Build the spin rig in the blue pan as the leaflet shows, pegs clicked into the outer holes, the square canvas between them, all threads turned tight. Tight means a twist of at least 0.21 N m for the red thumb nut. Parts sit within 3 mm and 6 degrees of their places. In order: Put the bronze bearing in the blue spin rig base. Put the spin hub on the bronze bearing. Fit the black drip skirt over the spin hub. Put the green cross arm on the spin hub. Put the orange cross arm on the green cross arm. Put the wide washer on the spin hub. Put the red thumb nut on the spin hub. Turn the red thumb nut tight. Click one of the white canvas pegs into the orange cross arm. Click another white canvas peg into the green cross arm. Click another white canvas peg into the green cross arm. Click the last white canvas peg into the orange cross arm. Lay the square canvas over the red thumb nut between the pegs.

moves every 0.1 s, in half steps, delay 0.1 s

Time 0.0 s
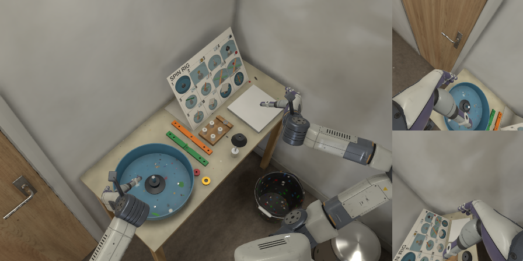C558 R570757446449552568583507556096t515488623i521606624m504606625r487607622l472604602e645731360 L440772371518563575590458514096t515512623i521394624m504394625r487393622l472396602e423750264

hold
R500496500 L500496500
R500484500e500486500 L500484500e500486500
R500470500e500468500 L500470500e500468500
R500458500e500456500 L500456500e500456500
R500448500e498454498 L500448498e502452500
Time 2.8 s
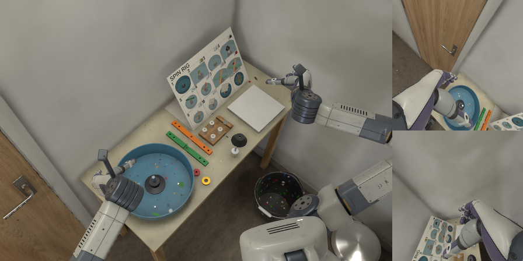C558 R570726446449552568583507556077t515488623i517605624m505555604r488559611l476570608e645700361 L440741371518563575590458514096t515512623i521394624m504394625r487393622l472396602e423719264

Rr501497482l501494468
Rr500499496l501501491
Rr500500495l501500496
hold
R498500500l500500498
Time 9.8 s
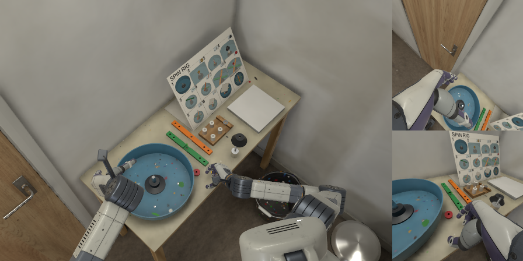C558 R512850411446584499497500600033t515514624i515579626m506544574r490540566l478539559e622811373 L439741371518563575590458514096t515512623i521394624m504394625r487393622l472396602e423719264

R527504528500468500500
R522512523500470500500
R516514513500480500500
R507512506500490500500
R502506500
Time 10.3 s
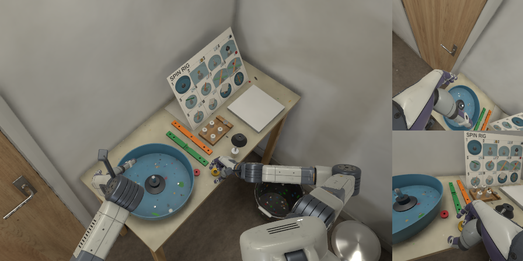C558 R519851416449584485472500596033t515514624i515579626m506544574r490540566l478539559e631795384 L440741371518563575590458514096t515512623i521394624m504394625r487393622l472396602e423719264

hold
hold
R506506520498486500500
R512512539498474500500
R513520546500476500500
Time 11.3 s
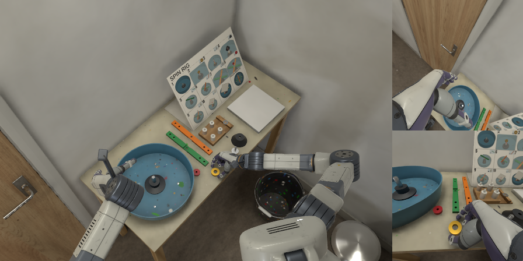C558 R522860424453584475454501589026t515518624i515575626m506544574r490540566l478539559e628787392 L440741371518563575590458514096t515512623i521394624m504394625r487393622l472396602e423719264

Rt500504500i500493500
Rt500504500i500493499
Rt500501500i500496499
Rt500507499i501491498m500500499r500500499l501500499
Rt501514497i502485496m500500497r500500497l501500497
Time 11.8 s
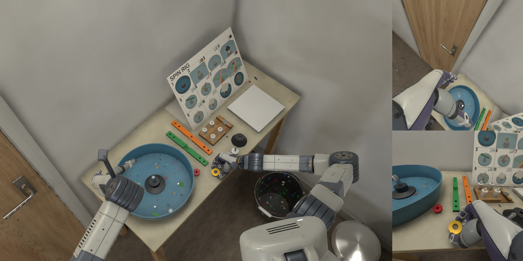C558 R521861424452584475454501589020t515521625i515569626m506544574r490540566l478539559e628788392 L440741371518563575590458514096t515512623i521394624m504394625r487393622l472396602e423719264

Rt501513497i502487497
R500496500t500508498i501492498m500500497r500500497
R496476499500498500500m500500497r500500497l500500498
R488450499500496500500m500500497l500500498
R466428495502492500500t501508499m500500497r500500497l500501498
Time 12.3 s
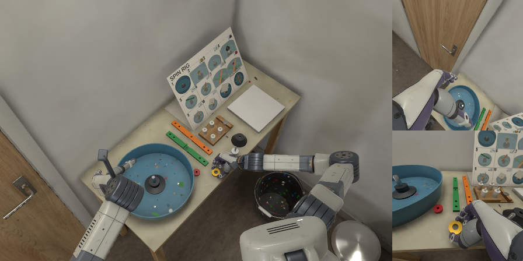C558 R521859424453584475454501589019t515522624i515567626m507544570r490540562l479539556e629787392 L440741371518563575590458514096t515512623i521394624m504394625r487393622l472396602e423719264

R443418490500488500500t502509499m500500497r500500497l501501498
R421422486500484500500t502511498i501490497m500500497l501501498
R412432483500484500500t502513498i502488497m500500497r500501497l500501498
R404442480500484500500t501514497i502486496m500500497
R402448481500486500500t501516496i502485496m500501498l500501498e421532524
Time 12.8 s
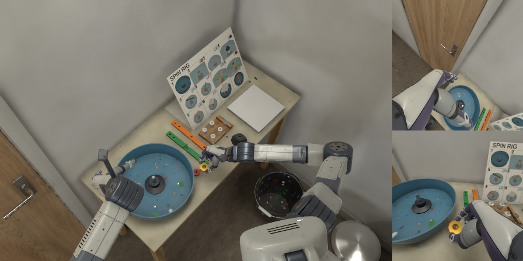C558 R506840421456585470445501583019t515522624i515567625m507544566r490540558l479541553e621785399 L440741371518563575590458514096t515512623i521394624m504394625r487393622l472396602e423719264

R398456481500486500500t502517496i502483495m500501498r499501499l500501499e412534522
R396462480500486500500e404532519
R394472478500486500500r499501499e399530514
R392480479500486502500r500502499
R392494479500486502500
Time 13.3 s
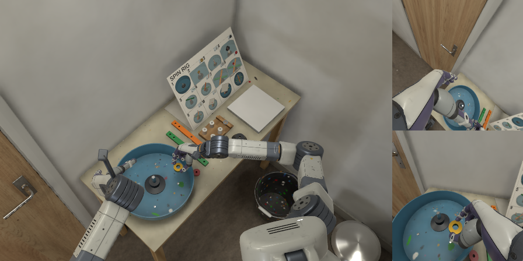C558 R479830415460585464434501575018t515523624i515567625m507545563r490542556l478542551e597793405 L440741371518563575590458514096t515512623i521394624m504394625r487393622l472396602e423719264

R400510481502488500500
R426534484502490500500
R455550491500494500500
R482544496500498500500
R496526499
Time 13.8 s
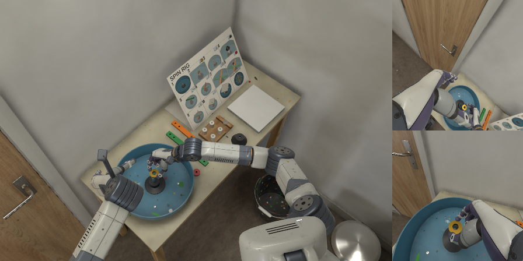C558 R457835411464585460426501568018t515523624i515567625m507545563r490543556l478542551e575799403 L439741371518563575590458514096t515512623i521394624m504394625r487393622l472396602e423719264

hold
R502504500
hold
hold
hold
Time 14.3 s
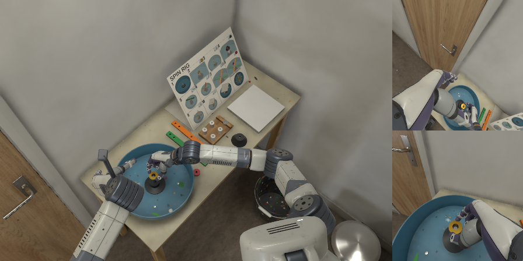C558 R456838411464585460426501568018t515523624i515567625m507545563r490543556l478542551e574800402 L440741371518563575590458514096t515512623i521394624m504394625r487393622l472396602e423719264

R498502502500500502500
R497508504
R498510502
R500512502
R500512500
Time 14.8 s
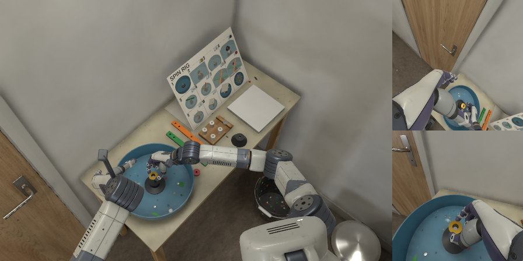C558 R456840411463584460426500568018t515523624i515567625m507545563r490543556l478542551e574800402 L440741371518563575590458514096t515512623i521394624m504394625r487393622l472396602e423719264

R500510500
R500510500
R500510500
R500512500
R500512500
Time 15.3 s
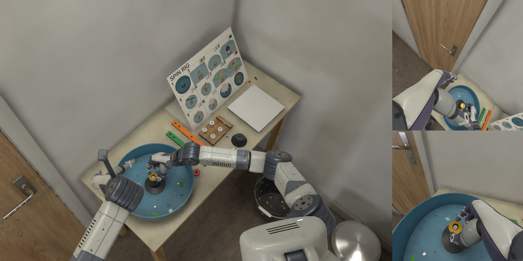C558 R456843411463584460426500568018t515523624i515567625m507545563r490543556l478542551e574801401 L440741371518563575590458514096t515512623i521394624m504394625r487393622l472396602e423719264

R500512500
R500510500
R500510500
R500510500
R500512500
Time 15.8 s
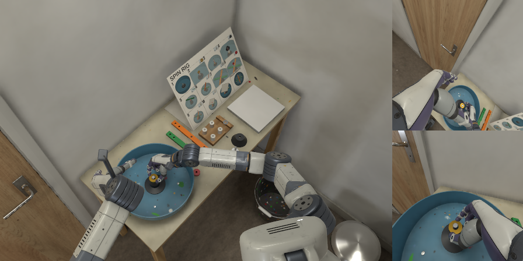C558 R456846411463584460426500568018t515523624i515567625m507545563r490543556l478542551e573802400 L440741371518563575590458514096t515512623i521394624m504394625r487393622l472396602e423719264

R500512500
R500512500
R500510500
R500510500
R500510500
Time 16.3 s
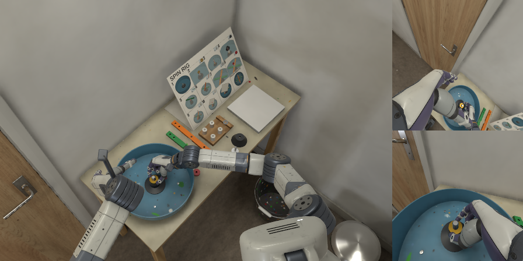C558 R456849411464584460426500568018t515523624i515567625m507545563r490543556l478542551e573803399 L440741371518563575590458514096t515512623i521394624m504394625r487393622l472396602e423719264

R500510500
R500510500
hold
R500502500
hold
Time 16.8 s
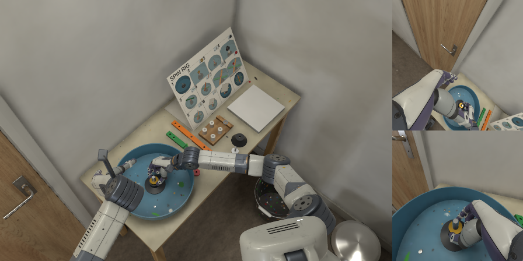C558 R456851411463584460426500568019t515522624i515568625m507545563r490543556l478542551e573804398 L440741371518563575590458514096t515512623i521394624m504394625r487393622l472396602e423719264

hold
Rt500509498i501491498
Rt500501500i500499500
Rt500498500i500502500
Rt500496500i500504500
Rt500494500i500508500m500499502r500499502l500499501
Rt500494500i500508500m500499506r500498504l500498503
Rt500498500i500505500m500500507r500496505l501498506
R500498500m500500506r500498506l500499504
Rt500502500m500500506r500500504e501514488
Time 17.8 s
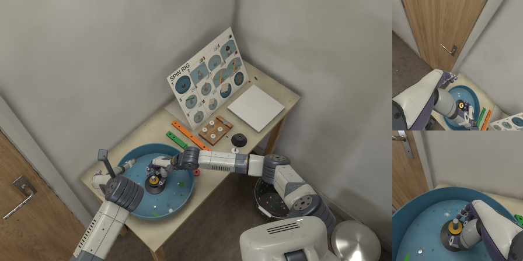C558 R456851411463584460426500568030t515515624i515577625m507544568r490541559l478540554e573804398 L440741371518563575590458514096t515512623i521394624m504394625r487393622l472396602e423719264

Rt500501500r500501503l500500502e496532469
Rr500500502e493544456
Rr500500502e488544450
Rr500500502l501500501e484542450
Re480538447
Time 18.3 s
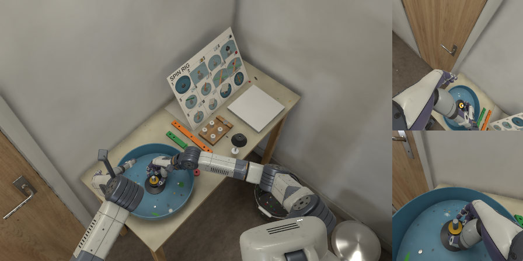C558 R456851411463584460426500568028t515517624i515577625m507544574r490540565l478540558e571812391 L440741371518563575590458514096t515512623i521394624m504394625r487393622l472396602e423719264

Re477536446
Rl500499501e473532443
R500500500e469530442
Re473520453
R500502500
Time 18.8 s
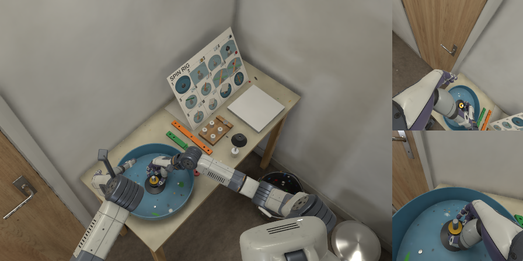C558 R456851411463584460426500568028t515517624i515577625m507544574r490541566l479539559e564821376 L440741371518563575590458514096t515512623i521394624m504394625r487393622l472396602e423719264

hold
hold
hold
R500494500t500499500
R504476501
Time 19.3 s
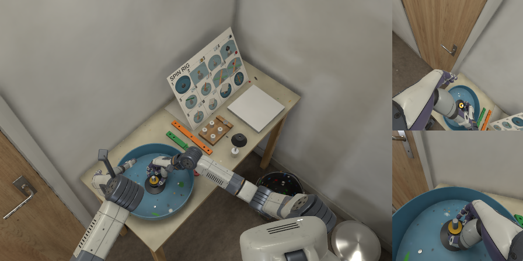C558 R456851411464584460426500568028t515517624i515577625m507544574r490541566l478539559e563822374 L440741371518563575590458514096t515512623i521394624m504394625r487393622l472396602e423719264

R511456504500502500500
R536442514500506502500
R563436521500508502500
R584444528498510502500
R594454530498510502500
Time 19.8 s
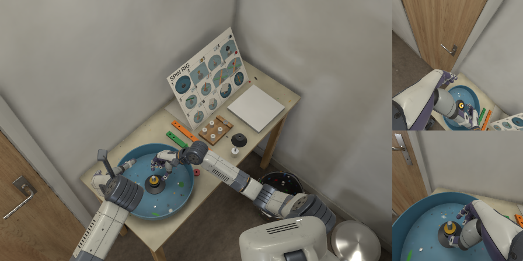C558 R463840414461584462429499570029t515516624i515577625m507544574r490541566l478539559e568822376 L439741371518563575590458514096t515512623i521394624m504394625r487393622l472396602e423719264

R601466533498510500500
R603472536498512500500
R605478536498512502500
R605484536498510502500e575496491
R607488537500510502500
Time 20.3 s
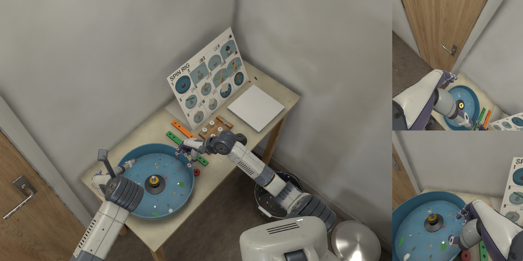C558 R489830423456583465437500578029t515516624i515577625m507544574r490541566l478539559e588821377 L440741371518563575590458514096t515512623i521394624m504394625r487393622l472396602e423719264

R607492537500510502500
R607494537498510500500
R607498537498512500500
R605506536500512500500
R607512537500512502500
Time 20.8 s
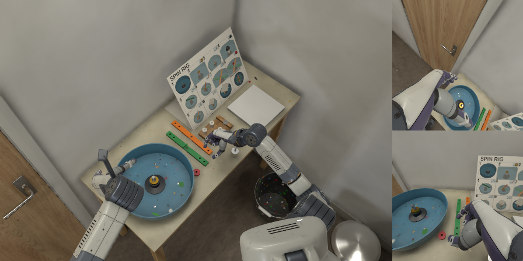C558 R517828433452582469445500584029t515516624i515577625m507544574r490541566l478539559e608818373 L440741371518563575590458514096t515512623i521394624m504394625r487393622l472396602e423719264

R605522536498510502500e545492469
R599530535498510502500
R580544527498510500500
R559550521
R530540510500504500500
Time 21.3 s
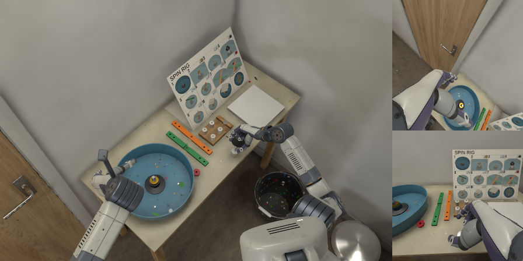C558 R542834442448581473454500589029t515516624i515577625m507544574r490541566l478539559e620816365 L440741371518563575590458514096t515512623i521394624m504394625r487393622l472396602e423719264

R511524504
R500512500
hold
hold
hold
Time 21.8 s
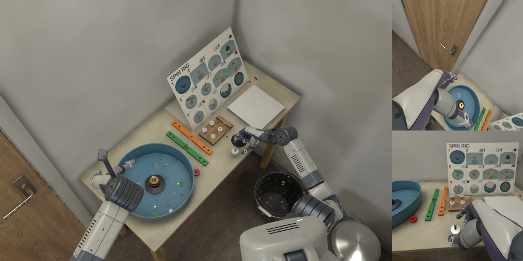C558 R546840443448581474455500589029t515516624i515577625m507544574r490541566l478539559e620817363 L440741371518563575590458514096t515512623i521394624m504394625r487393622l472396602e423719264

R493520505
R485540511500498498500
R483552511
R488550510t500505500i501494500
R495546505
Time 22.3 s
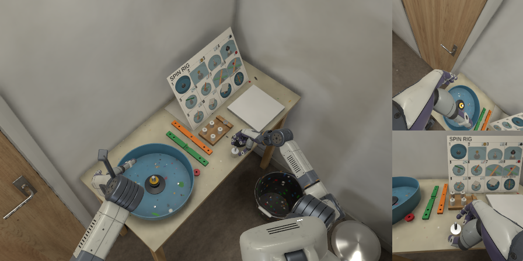C558 R544849445449581473454500589029t515516624i515577625m507544574r490541566l478539559e617818364 L440741371518563575590458514096t515512623i521394624m504394625r487393622l472396602e423719264

R498536502t500505500i500494500
R500522500t500504500i500495500
Rt500504500i500495500
Rt500504500i500494500
Rt500504500i500494500
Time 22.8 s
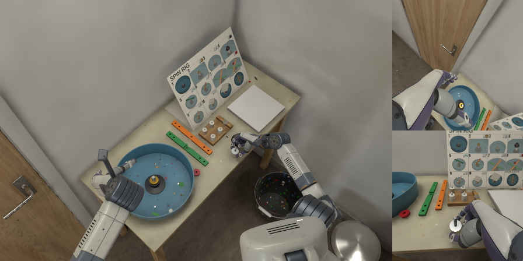C558 R543855445449582473454500589018t515523624i515568626m507544574r490541566l478539559e615820363 L440741371518563575590458514096t515512623i521394624m504394625r487393622l472396602e423719264

Ri500496499
Rt501511497i502488496m500500498r500500498l500500498
Rt501519494i503481493m500500497r500500497l501500497
Rt501522494i503480493
R500496500t502522494i503481494m500500497r500500497l501501497
R496476499m500500497r500500497
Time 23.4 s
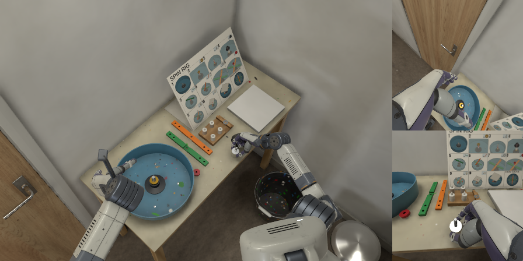C558 R543855445449582473454500589015t515525624i515565625m507544571r490540563l479539557e615820363 L440741371518563575590458514096t515512623i521394624m504394625r487393622l472396602e423719264

R491454496m500500497l501501498
R470438488500498500500i503480493m500500497r500500497l500500498
R447432479500494500500
R428434473500494500500m500500497r500501497l500500498
R419442469498494500500
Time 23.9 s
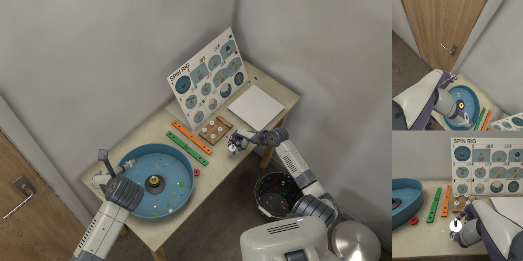C558 R537843443449582473453500588014t515525624i516565625m507544567r490540559l479540554e615819365 L440741371518563575590458514096t515512623i521394624m504394625r487393622l472396602e423719264

R413450465498494502500t503521494m500500497r500501498l500501498
R413456465500494502500
R411462465500494500500m500501498r499501498l500501499e445512519
R407464464500494500500
R405468464
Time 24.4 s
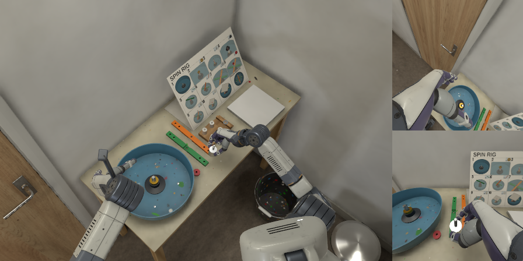C558 R515831434451582470448501586015t515525624i516565625m507544563r490542557l478541551e605820371 L440741371518563575590458514096t515512623i521394624m504394625r487393622l472396602e423719264

R406472462500496500500
R406474462500494500500
R406478462500494502500
R404482461500494502500
R402488461500494500500
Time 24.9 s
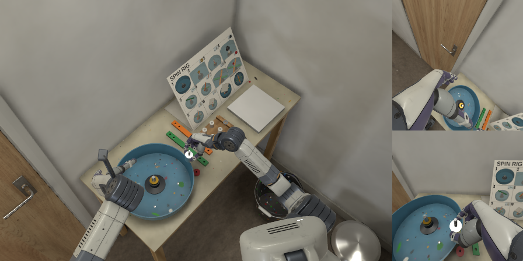C558 R490824424452581467445501583015t515525624i516565625m507545563r490542556l478541551e587822376 L440741371518563575590458514096t515512623i521394624m504394625r487393622l472396602e423719264

R404494461500496500500
R404500461500496500500
R409512465502496500500t504521494r500501500l500501500
R415524466502496500500
R442538476
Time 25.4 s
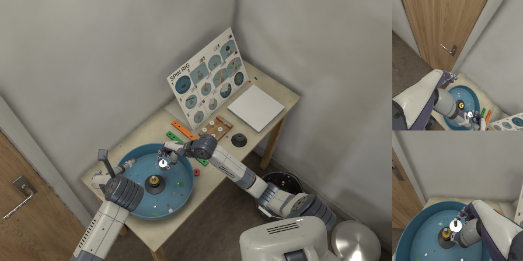C558 R465823414454581465441501581015t515525624i516565625m507545563r490542556l478541551e567821376 L440741371518563575590458514096t515512623i521394624m504394625r487393622l472396602e423719264

R466546487500498502500e488504489
R487538495e505502497
R498522500e506502499
hold
hold
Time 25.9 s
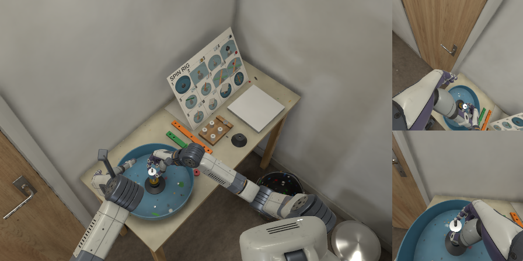C558 R456832410454581465439500580015t516525624i516565625m507545563r490543556l478542551e563822374 L440741371518563575590458514096t515512623i521394624m504394625r487393622l472396602e423719264

R500500500
hold
hold
hold
R500502500499500496500
R500504500496500489500
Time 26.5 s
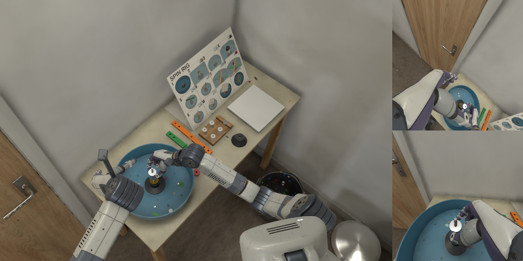C558 R456833410454581465439500580015t516525624i516565625m507545563r490543556l478542551e564822374 L440741371518563575590458514096t515512623i521394624m504394625r487393622l472396602e423719264

R498506502496500489500
R498508502
R500510500500500498500
R502510500
R502510500
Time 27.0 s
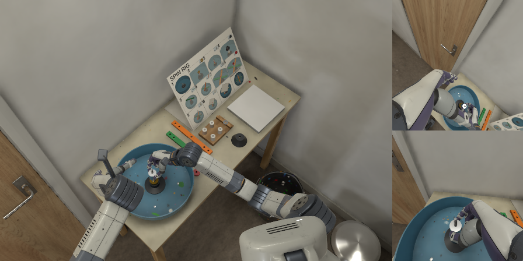C558 R456835410459583463440505580015t516525624i516565625m507545563r490543556l478542551e562821375 L440741371518563575590458514096t515512623i521394624m504394625r487393622l472396602e423719264

R500512500
R500512500
R500512500
R500510500
R500510498
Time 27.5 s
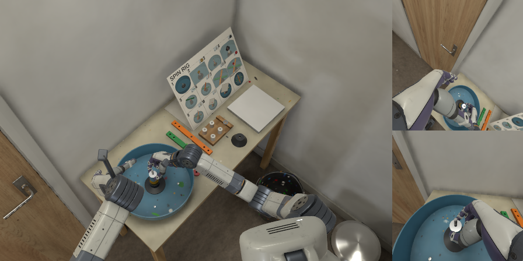C558 R456838411459583463440505580015t516525624i516565625m507545563r490543556l478542551e562821374 L440741371518563575590458514096t515512623i521394624m504394625r487393622l472396602e423719264

R500510498
R500510500
R500510500
R500510500
R502510500
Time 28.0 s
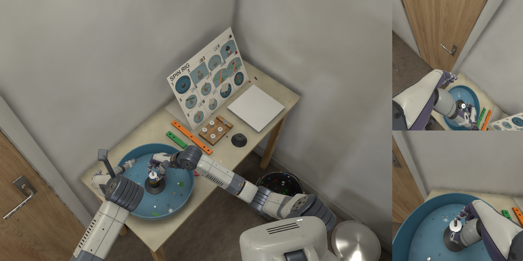C558 R456840410459583463440505580015t516525624i516565625m507545563r490543556l478542551e563822373 L440741371518563575590458514096t515512623i521394624m504394625r487393622l472396602e423719264

R502510498
R500508500
hold
hold
hold
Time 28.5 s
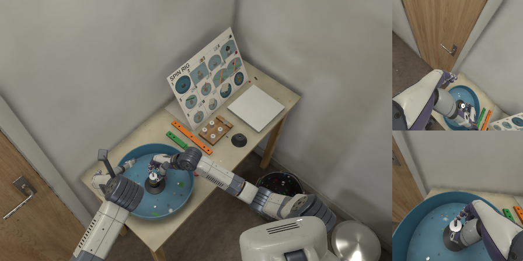C558 R456843411459583463440505580015t516525624i516565625m507545563r490543556l478542551e563822373 L440741371518563575590458514096t515512623i521394624m504394625r487393622l472396602e423719264

Rt501511498i501490498
Rt500499500i500499500
Rt500498500i500502500
Rt500496500i500504500
Rt500494500i500507500m500499503r500499502l500499501
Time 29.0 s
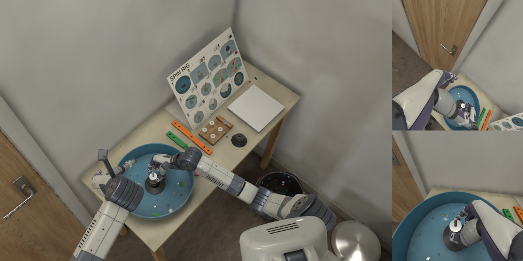C558 R456843410459583463440505580018t516523624i516567626m507545563r490543556l478542551e563822373 L440741371518563575590458514096t515512623i521394624m504394625r487393622l472396602e423719264

Ri500508500m500499507r500498504l501498505
Rt499497500i499505500m499499508r500499503l500499503
R502496500t499496500i499505500m499499507r500499506l501498505
R504478501t499492500i499508500m500500505l501499504
R509458504m500500503r500499505
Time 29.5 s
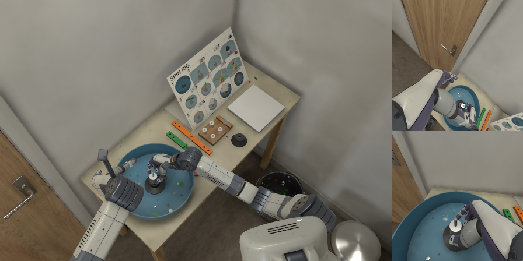C558 R456842410459583463440505580027t515518624i515576626m506543571r490541560l478540555e563822373 L440741371518563575590458514096t515512623i521394624m504394625r487393622l472396602e423719264

R526446514500502500500r500500502
R548444524500504500500m500500501r500500502l500500502
R570452537500504502500l500500501
R587462545500504502500
R594476548500504502500
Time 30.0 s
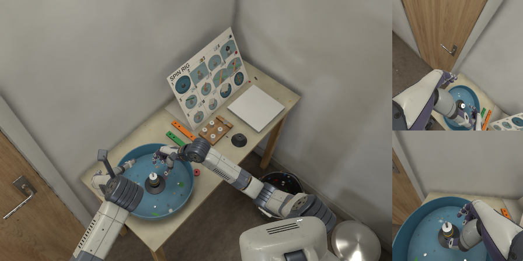C558 R465830415457583465442505581038t515510624i515583626m506543574r490540566l479539559e568821377 L439741371518563575590458514096t515512623i521394624m504394625r487393622l472396602e423719264

R594482548500504502500
R594490548500504502500
R594494548500504502500
R594498548502504502500
R596502551502504500500
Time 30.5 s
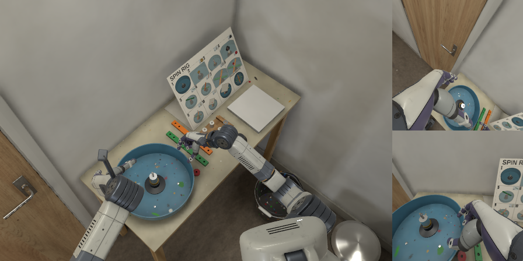C558 R490825428454582466445503583038t515510624i515583626m506543574r490540566l479539559e587819380 L440741371518563575590458514096t515512623i521394624m504394625r487393622l472396602e423719264

R596506551500504500500
R596508551500506502500
R594512548500506502500
R594516548500504502500
R592520548500504502500
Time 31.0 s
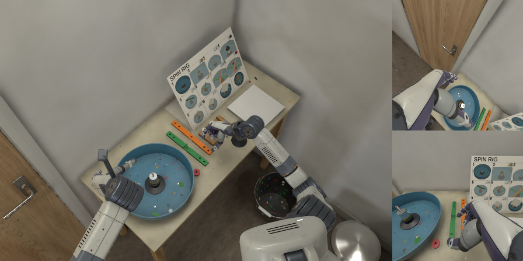C558 R515827441452582469449502586038t515510624i515583626m506543574r490540566l479539559e605816379 L440741371518563575590458514096t515512623i521394624m504394625r487393622l472396602e423719264

R594524548500506502500
R594528548502506500500
R590534548502504500500
R585544544500504500500
R579552541500506502500
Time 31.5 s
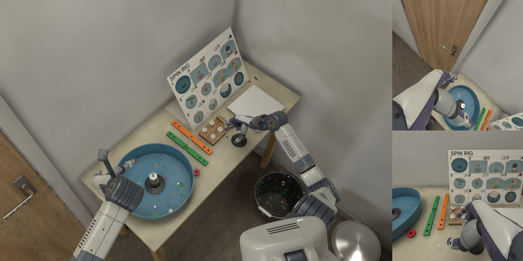C558 R539833454449581471452501588038t515510624i515583626m506543574r490540566l479539559e615813377 L440741371518563575590458514096t515512623i521394624m504394625r487393622l472396602e423719264

R561556531
R541554521
R520540510
R507522504
R500510500
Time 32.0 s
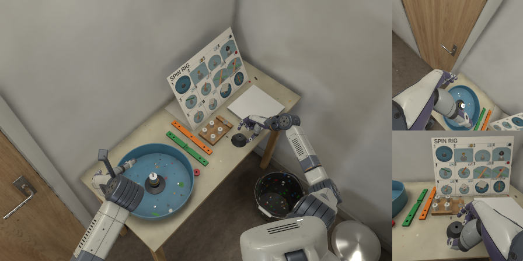C558 R553846461447580472454501589038t515510624i515583626m506543574r490540566l479539559e616813376 L440741371518563575590458514096t515512623i521394624m504394625r487393622l472396602e423719264

hold
R500500500
hold
R500502502
R490518510502502500500
R480534518t500505500i500495500
